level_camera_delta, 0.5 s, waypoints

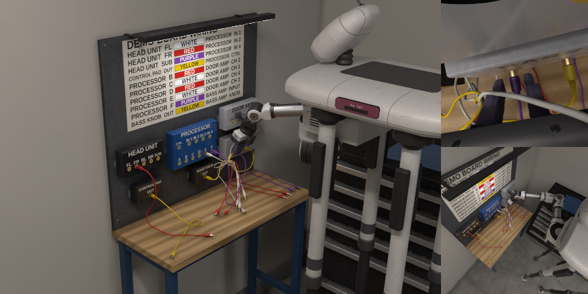R 71 952 2303, -33 89 31, 70 1 71, 26. Camera 1117, 0 38 93, 100 0 0

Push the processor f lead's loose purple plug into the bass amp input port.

R502452480499490499501
